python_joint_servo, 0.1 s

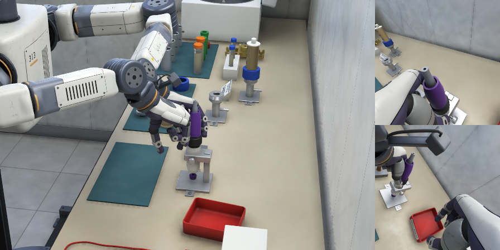R joints 128 63 -119 117 -88 53 -156, 519 -227 214, 1 1 -100, 87 50 1, 17, tips 15 24 124, 15 69 126, 7 43 74, -10 40 66, -21 39 60. L joints 98 5 -99 99 60 -103 156, 548 -46 142, 34 -23 -91, -55 -83 1, 46, tips 15 -16 124, 23 -77 126, 7 -77 125, -10 -40 66, -21 -39 60. Torso joints 597. Camera 713 -1379 897, -12 87 -47, 99 15 2
right.servo_j([2.236, 1.106, -2.078, 2.037, -1.528, 0.918, -2.722])
right.gripper.move(0.017)
right.move_thumb(0.015, 0.024, 0.124)
right.move_index(0.015, 0.069, 0.126)
right.move_middle(0.007, 0.043, 0.074)
right.move_ring(-0.010, 0.040, 0.066)
right.move_little(-0.021, 0.039, 0.060)
left.servo_j([1.710, 0.091, -1.720, 1.727, 1.041, -1.801, 2.722])
left.gripper.move(0.046)
left.move_thumb(0.015, -0.016, 0.124)
left.move_index(0.023, -0.077, 0.126)
left.move_middle(0.007, -0.077, 0.125)
left.move_ring(-0.010, -0.040, 0.066)
left.move_little(-0.021, -0.039, 0.060)
torso.move(0.597)

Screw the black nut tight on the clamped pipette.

right.move_thumb(0.015, 0.023, 0.124)
right.move_middle(0.007, 0.044, 0.074)
right.move_ring(-0.010, 0.041, 0.066)
left.servo_j([1.710, 0.091, -1.720, 1.726, 1.041, -1.800, 2.721])
left.gripper.move(0.037)
left.move_thumb(0.015, -0.021, 0.124)
left.move_index(0.023, -0.072, 0.126)
left.move_middle(0.007, -0.073, 0.126)
